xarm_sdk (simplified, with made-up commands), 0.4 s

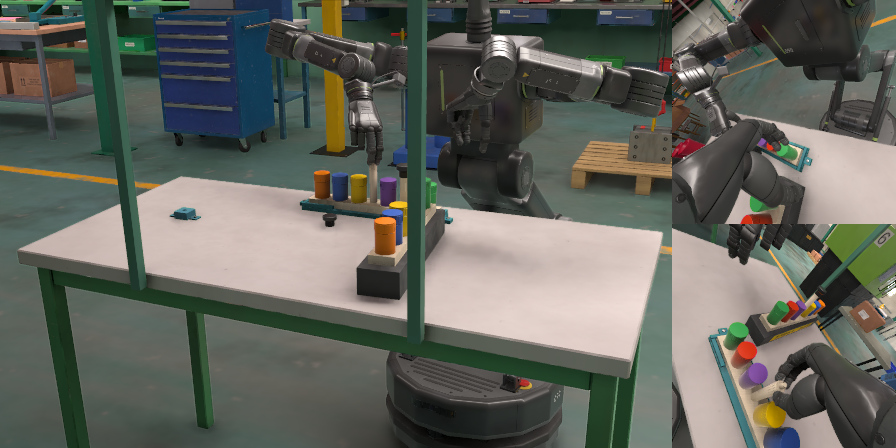R 399 -92 138, 0 0 -100, 71 70 0, 10, tips 15 34 124, 23 60 125, 6 57 125, -10 41 57, -22 42 51. L 375 158 201, 0 0 -100, 50 87 0, 60, tips 15 -9 125, 24 -84 125, 6 -84 125, -10 -40 66, -22 -39 59. Base. Camera 1933 921 632, -76 -56 -34, -58 81 -3
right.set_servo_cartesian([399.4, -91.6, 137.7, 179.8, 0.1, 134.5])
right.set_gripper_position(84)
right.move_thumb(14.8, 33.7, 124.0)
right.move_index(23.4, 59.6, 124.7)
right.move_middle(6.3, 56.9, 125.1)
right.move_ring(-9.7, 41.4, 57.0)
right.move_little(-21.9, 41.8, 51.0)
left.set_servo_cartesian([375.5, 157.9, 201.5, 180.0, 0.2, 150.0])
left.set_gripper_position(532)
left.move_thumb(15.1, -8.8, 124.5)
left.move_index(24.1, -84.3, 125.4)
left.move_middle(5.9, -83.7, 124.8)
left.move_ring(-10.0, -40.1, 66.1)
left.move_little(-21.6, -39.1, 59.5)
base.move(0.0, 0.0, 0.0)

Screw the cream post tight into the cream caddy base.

right.set_servo_cartesian([399.9, -90.0, 137.7, 180.0, 0.1, 105.3])
right.set_gripper_position(0)
right.move_thumb(17.9, 55.1, 116.4)
right.move_index(21.6, 49.4, 121.9)
right.move_middle(5.4, 47.2, 120.7)
right.move_ring(-10.7, 42.3, 56.0)
right.move_little(-21.5, 41.5, 51.6)
left.set_servo_cartesian([375.1, 158.3, 202.2, 180.0, 0.3, 149.9])
left.set_gripper_position(535)
left.move_thumb(15.0, -9.1, 124.5)
left.move_index(24.1, -84.5, 125.4)
left.move_middle(5.9, -83.8, 124.8)
left.move_ring(-10.0, -40.4, 65.5)
left.move_little(-21.1, -39.1, 59.6)
